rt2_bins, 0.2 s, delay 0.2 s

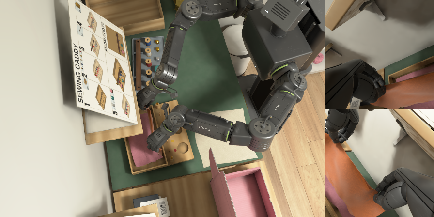R 651 82 187, 10 3 -99, 97 23 11, 0, tips 13 37 102, 17 49 105, 3 49 105, -10 45 102, -24 47 91. L 663 245 186, 9 3 -100, -95 -30 -9, 0, tips 13 -37 102, 17 -49 104, 3 -50 105, -11 -46 102, -24 -48 92. Base. Camera 680 594 1458, -7 -35 -93, -95 30 -4

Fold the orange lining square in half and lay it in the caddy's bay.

0 129 128 120 127 126 128 255 128 128 128 128 128 128 128 128 128 128 128 128 128 128 128 129 128 120 127 127 131 254 128 128 128 128 128 128 128 128 128 128 128 128 128 128 128 128 128 128
